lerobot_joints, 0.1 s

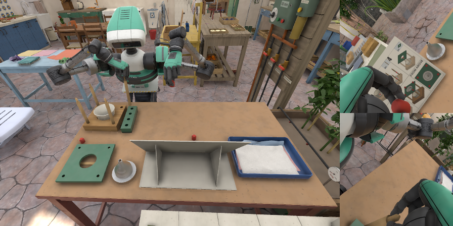R joints 105 41 -56 123 119 -83 -10, 312 -12 265, 0 -1 -100, -17 98 -1, 0, tips 15 36 124, 16 57 125, 7 45 63, -10 43 56, -22 42 51. L joints 90 63 -29 117 79 -102 21, 480 268 325, 14 9 -99, -94 34 -11, 17, tips 16 -29 124, 24 -60 125, 6 -61 125, -10 -43 56, -22 -42 51. Torso joints 163. Base. Camera 1163 283 696, -77 -3 -63, -2 100 -3
{"right_j1.pos": 105.0, "right_j2.pos": 40.6, "right_j3.pos": -55.5, "right_j4.pos": 123.5, "right_j5.pos": 119.4, "right_j6.pos": -82.5, "right_j7.pos": -9.6, "right_grip.pos": 0, "right_thumb_x.pos": 15.2, "right_thumb_y.pos": 36.3, "right_thumb_z.pos": 124.2, "right_index_x.pos": 16.4, "right_index_y.pos": 57.0, "right_index_z.pos": 125.2, "right_middle_x.pos": 6.6, "right_middle_y.pos": 45.0, "right_middle_z.pos": 62.8, "right_ring_x.pos": -9.9, "right_ring_y.pos": 43.1, "right_ring_z.pos": 55.7, "right_little_x.pos": -21.8, "right_little_y.pos": 41.8, "right_little_z.pos": 50.6, "left_j1.pos": 90.2, "left_j2.pos": 62.7, "left_j3.pos": -28.8, "left_j4.pos": 116.7, "left_j5.pos": 78.8, "left_j6.pos": -102.1, "left_j7.pos": 20.9, "left_grip.pos": 17, "left_thumb_x.pos": 15.7, "left_thumb_y.pos": -29.1, "left_thumb_z.pos": 124.3, "left_index_x.pos": 24.3, "left_index_y.pos": -60.2, "left_index_z.pos": 124.8, "left_middle_x.pos": 6.1, "left_middle_y.pos": -61.3, "left_middle_z.pos": 125.1, "left_ring_x.pos": -10.0, "left_ring_y.pos": -42.9, "left_ring_z.pos": 55.5, "left_little_x.pos": -22.0, "left_little_y.pos": -41.8, "left_little_z.pos": 50.6, "t1.pos": 163.3, "forward.pos": 0.0, "left.pos": 0.0, "turn_left.pos": 0.0}

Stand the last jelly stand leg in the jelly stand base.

{"right_j1.pos": 104.5, "right_j2.pos": 43.9, "right_j3.pos": -53.0, "right_j4.pos": 124.2, "right_j5.pos": 122.1, "right_j6.pos": -84.5, "right_j7.pos": -11.0, "right_grip.pos": 0, "right_thumb_x.pos": 16.1, "right_thumb_y.pos": 46.7, "right_thumb_z.pos": 120.6, "right_index_x.pos": 17.8, "right_index_y.pos": 47.4, "right_index_z.pos": 121.8, "right_middle_x.pos": 6.5, "right_middle_y.pos": 45.1, "right_middle_z.pos": 62.7, "right_ring_x.pos": -10.0, "right_ring_y.pos": 43.4, "right_ring_z.pos": 55.6, "right_little_x.pos": -21.4, "right_little_y.pos": 41.8, "right_little_z.pos": 50.4, "left_j1.pos": 90.3, "left_j2.pos": 62.6, "left_j3.pos": -28.8, "left_j4.pos": 116.7, "left_j5.pos": 78.7, "left_j6.pos": -102.1, "left_j7.pos": 20.9, "left_grip.pos": 2, "left_thumb_x.pos": 16.6, "left_thumb_y.pos": -49.2, "left_thumb_z.pos": 118.2, "left_index_x.pos": 22.4, "left_index_y.pos": -51.6, "left_index_z.pos": 122.0, "left_middle_x.pos": 5.7, "left_middle_y.pos": -50.8, "left_middle_z.pos": 120.5, "left_ring_x.pos": -10.1, "left_ring_y.pos": -43.1, "left_ring_z.pos": 55.2, "left_little_x.pos": -21.6, "left_little_y.pos": -41.8, "left_little_z.pos": 50.6, "t1.pos": 163.2, "forward.pos": -0.1, "left.pos": 0.0, "turn_left.pos": 0.0}
